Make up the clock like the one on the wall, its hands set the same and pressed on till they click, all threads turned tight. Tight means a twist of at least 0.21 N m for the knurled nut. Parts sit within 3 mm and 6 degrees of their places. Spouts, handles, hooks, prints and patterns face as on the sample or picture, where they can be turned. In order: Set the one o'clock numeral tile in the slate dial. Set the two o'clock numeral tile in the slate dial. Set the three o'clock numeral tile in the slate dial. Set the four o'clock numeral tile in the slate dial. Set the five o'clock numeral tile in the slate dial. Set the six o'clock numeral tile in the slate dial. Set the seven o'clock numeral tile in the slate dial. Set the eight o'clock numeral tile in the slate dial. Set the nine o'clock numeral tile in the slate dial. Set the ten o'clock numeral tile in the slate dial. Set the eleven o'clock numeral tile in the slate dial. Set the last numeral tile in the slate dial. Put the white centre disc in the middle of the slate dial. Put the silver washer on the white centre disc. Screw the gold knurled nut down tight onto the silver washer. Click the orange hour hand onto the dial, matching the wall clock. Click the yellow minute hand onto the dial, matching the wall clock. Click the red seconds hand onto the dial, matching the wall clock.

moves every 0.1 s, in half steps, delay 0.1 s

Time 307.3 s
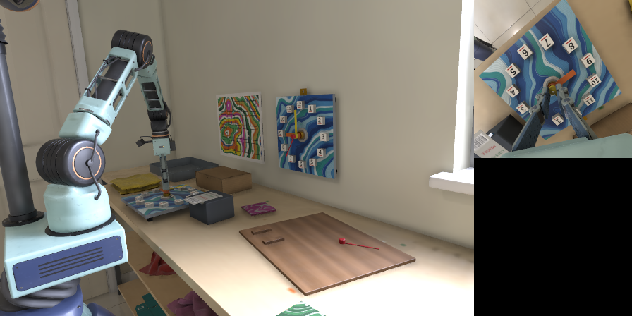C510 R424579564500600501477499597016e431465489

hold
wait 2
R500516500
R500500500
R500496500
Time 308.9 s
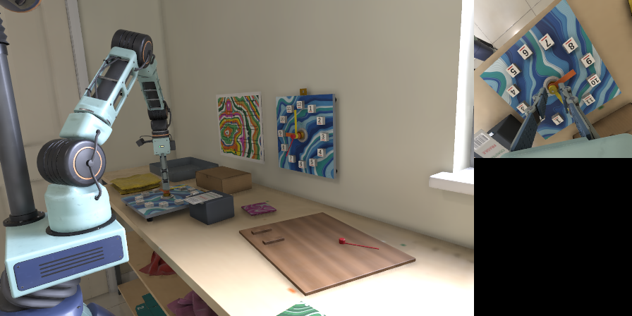C510 R424579564500600501477499597029e431464489

R522458482500502500497
R549462462500504500500
R574476441499506502500
R591486427499512502500
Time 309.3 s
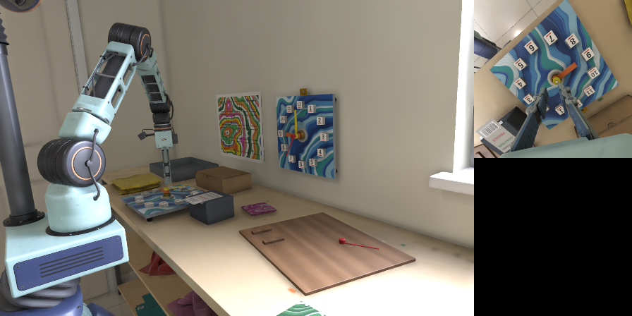C510 R430572560500600501478499598026e432460482

R597494422498516499500
R601498420498516499500
R603500419498516499500
R600500419500518500500
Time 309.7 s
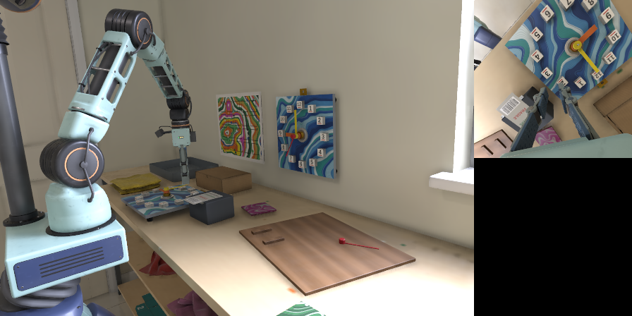C510 R450570544500600500488500599026e436454470

R599500420500518500500
R603500419498518499500
R600500419497518500500
R600500419498518499500
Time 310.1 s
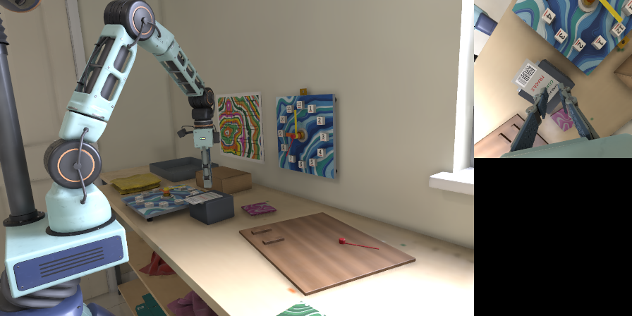C510 R473570526500600501502499600026e440452460

R601500420500516500500
R603500419500516500500
R601502420498518499500
R601502417498518499500e530512483
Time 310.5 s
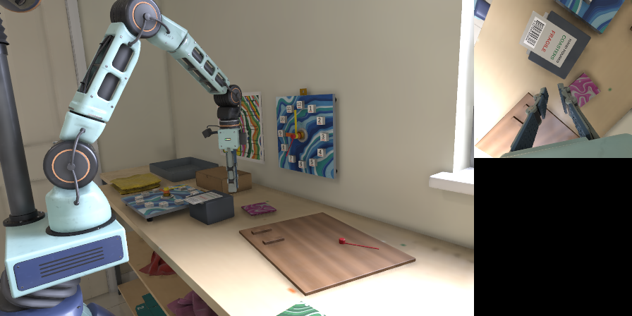C510 R492570511499600501513499599026e446453453

R600500419498518499500
R599500420498518499500
R600500419498518499500
R600500422500516497500
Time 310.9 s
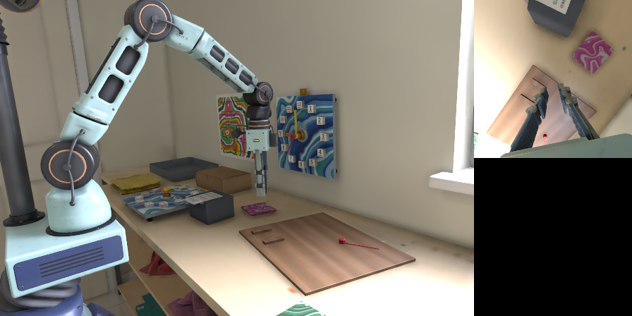C510 R517570491499600500528500596026e454456449

R601502420500516497500
R600502419500518500500
R600506419500518500500
R599512420500516497500
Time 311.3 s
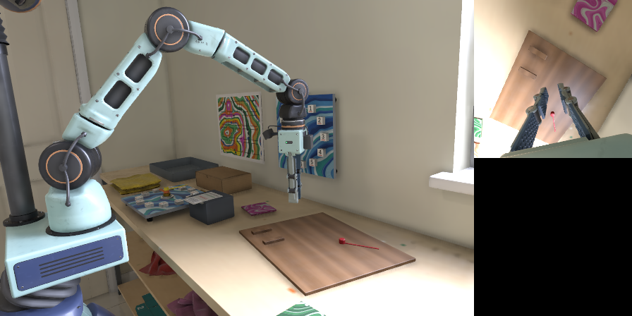C510 R539570474499600500540500591026e466464444

R588524430500514497500
R575540440498512499500
R554552459
R532554477500502497500
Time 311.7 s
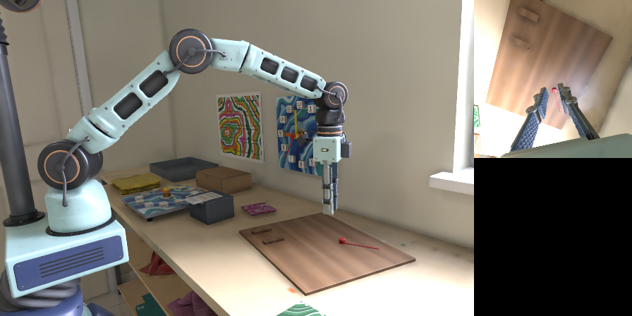C510 R558575458499600500550500586026e478477439

R513544490500502497500
R504530495
R501516498
hold
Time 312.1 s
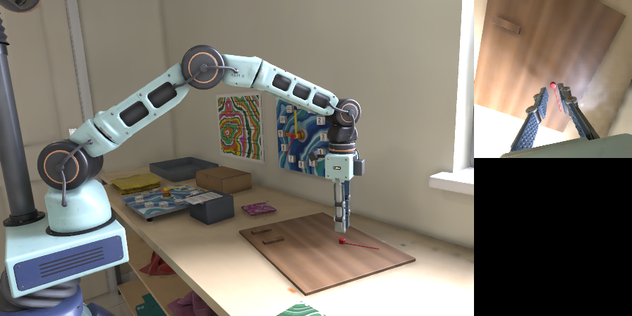C510 R563584455500600500552500586026e483484438

hold
hold
R502512501
R502524501
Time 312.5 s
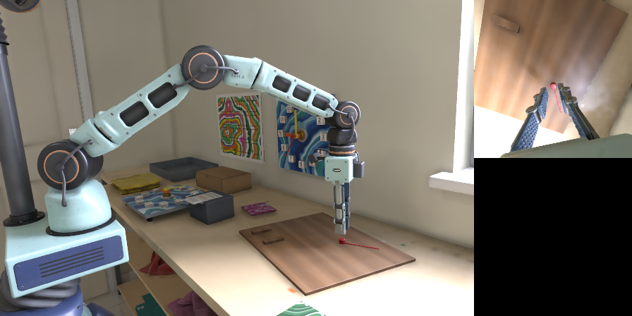C510 R563585455500600500552500586026e483484438

R502530501500498500500
R500526500
R500522500
R500516500
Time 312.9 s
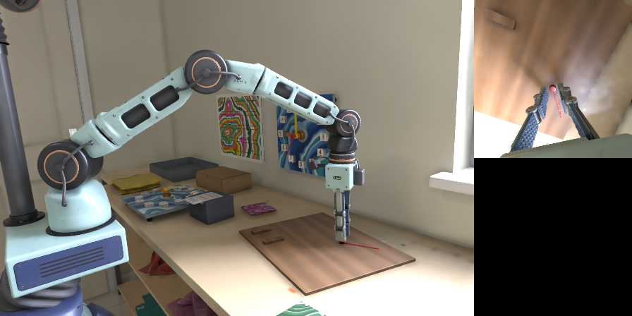C510 R563591455500600500551500586026e484486438

hold
R500502500500500500473
hold
hold
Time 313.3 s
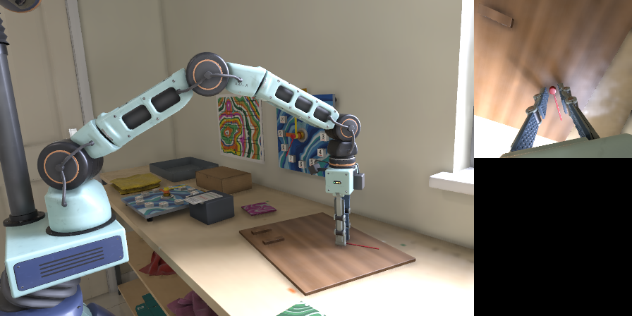C510 R563593455500600500551500586026e485487438

hold
hold
hold
R500496500
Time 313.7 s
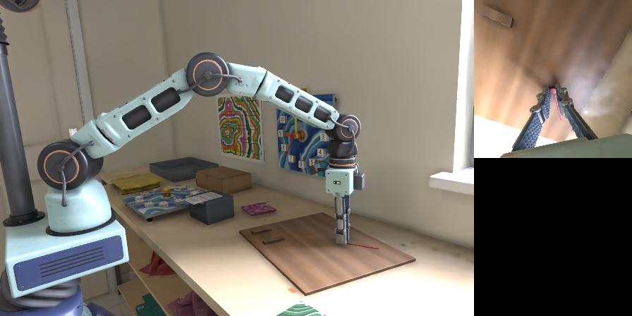C510 R563593455500600500551500586014e485487438

R500478500
R497454503500502500500
R491428508500506500500
R478414518500512500500
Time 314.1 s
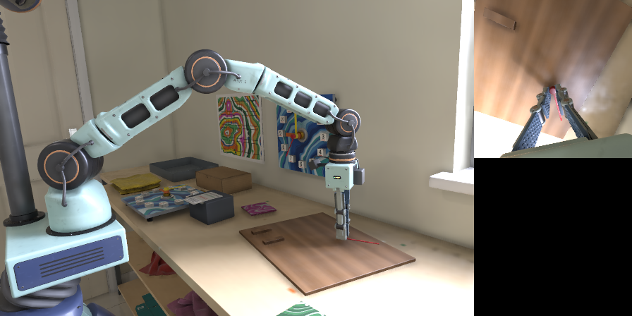C510 R563590455500600500551500586014e483485438

R449420541500526500500
R424436562499542502500
R407460576499550502500
R400482581500556503500
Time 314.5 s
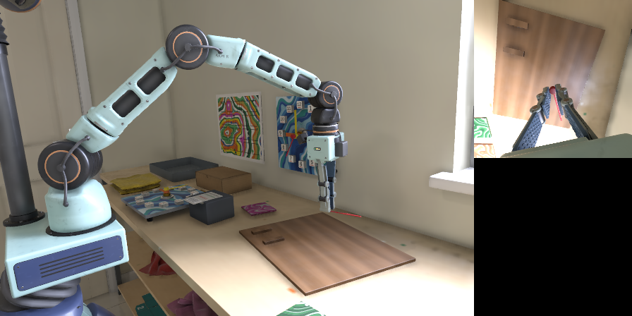C510 R553571463501600500567499574014e473471442

R396496583500558503500
R397500581500558503500
R396500583500558500500
R396500583500558500500
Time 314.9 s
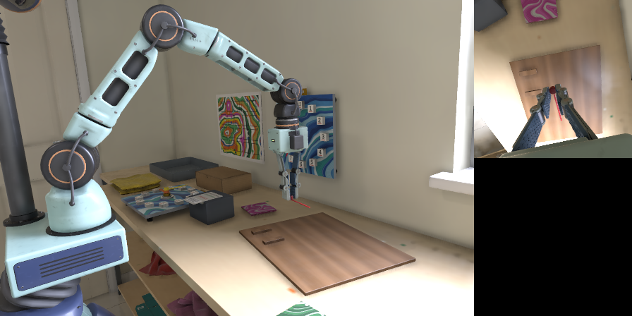C510 R530569481500600500592500540014e458459450

R397500581500558503500
R398500584500558503500
R397500581502558501500
R396500583502558501500
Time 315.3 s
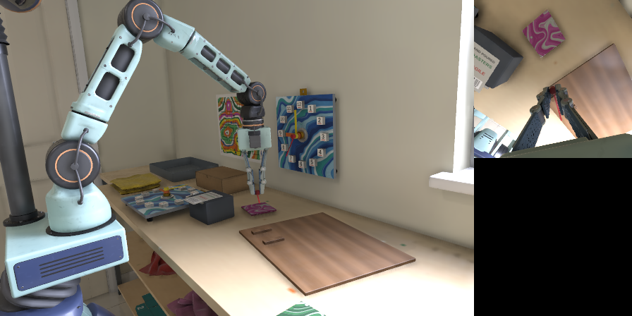C510 R508569499500600500600499498014e445453458

R397498581502558501500
R400498581499558502500e451494535
R397500581499558502500
R396502586500558500500
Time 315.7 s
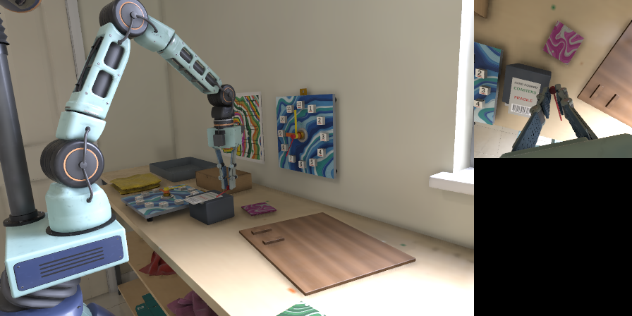C510 R485569516500600500590500456014e434451464

R399500583502558501500
R399500583502558501500
R400500581502558501500
R399500580502558501500
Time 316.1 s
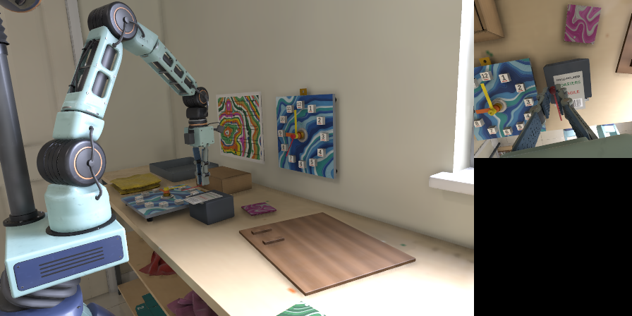C510 R462569535500600499562499422014e425451472

R399500580502556501500
R401502580501552498500
R409504573501542498500
R418506565502530501500
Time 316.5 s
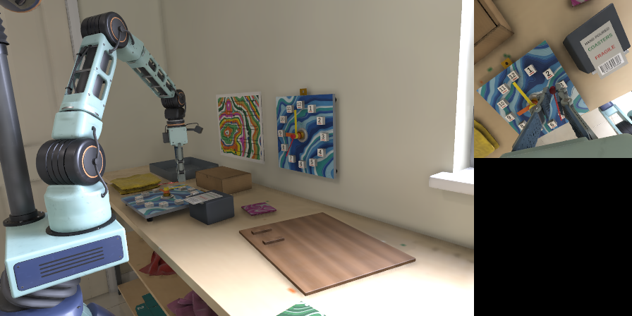C510 R440569552501600499526499403014e416455481

R437510552502518501500
R453514539502510501500
R475518521
R491516508
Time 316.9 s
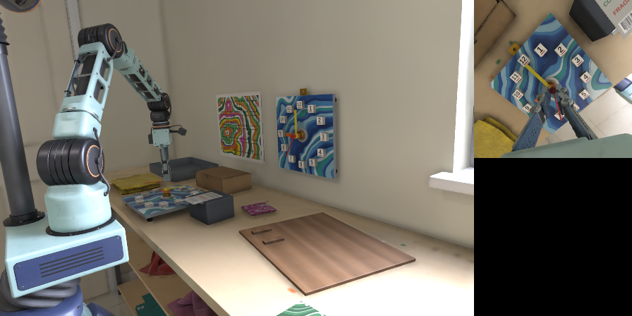C510 R425571563501600499510499400014e410459488

R500510500
hold
hold
R500500500
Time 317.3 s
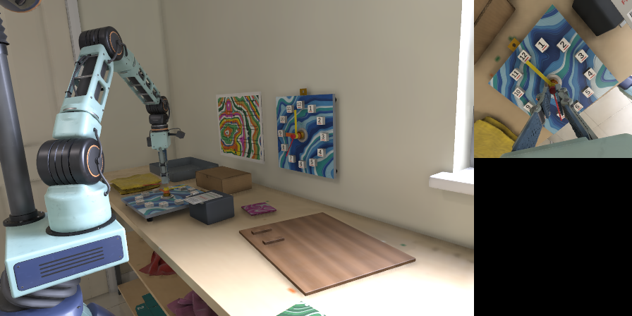C510 R424574564500600500510500400014e410460489

hold
R498506499500498500500
R498510499500496500500
R497510500
R497506500
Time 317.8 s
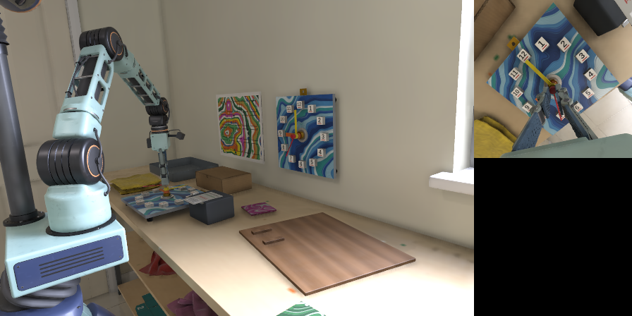C510 R424575564500600500511500401014e410461490

hold
R500502500
R502502501
hold
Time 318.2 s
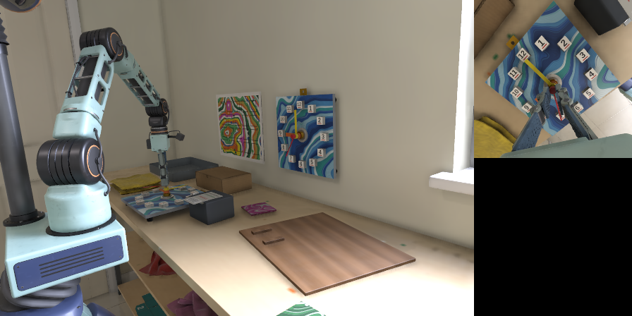C510 R424576564500600500511500401014e410461490

hold
R503502497
hold
R503502500
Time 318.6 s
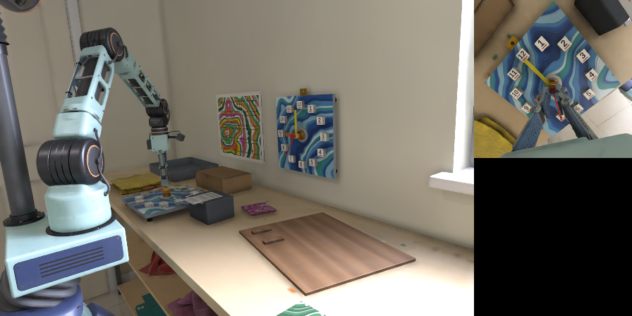C510 R424576564500600500511500401014e410461490

R502504501
R500508500
hold
hold
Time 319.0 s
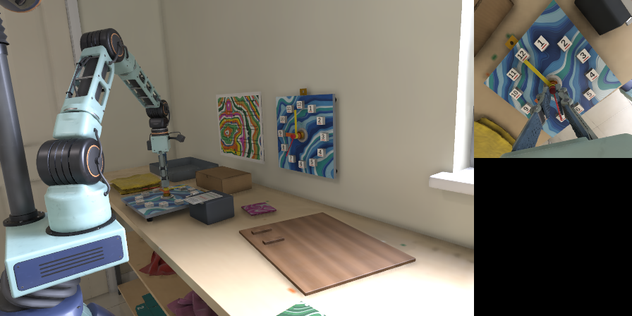C510 R424577564500600500511500401014e410461491

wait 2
R500516500
R500528500
R500536500
R500540500
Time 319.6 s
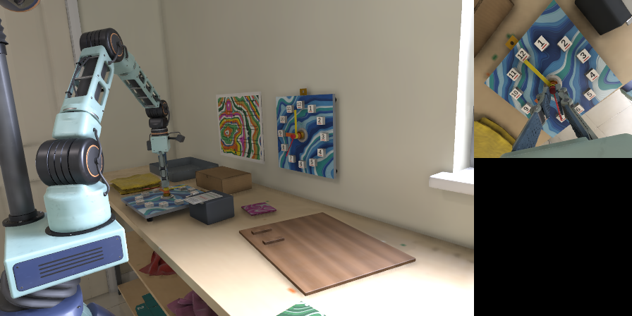C510 R424577564500600501511501401014e410462491

hold
R500540500
hold
hold
